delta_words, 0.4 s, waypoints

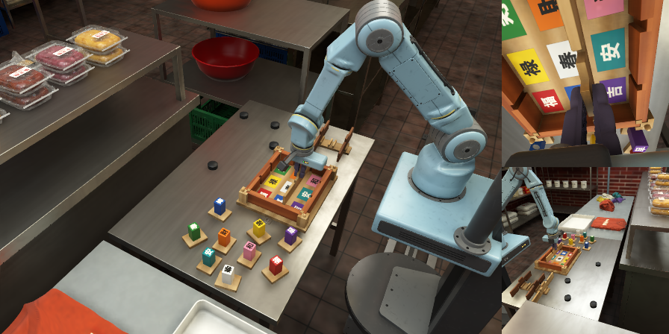R 171 841 936, 0 100 1, 87 0 -49, 7. Camera 938, 2 66 75, 100 -3 0

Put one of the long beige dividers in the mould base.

R right 1 down 16 tipnear 1 close 7
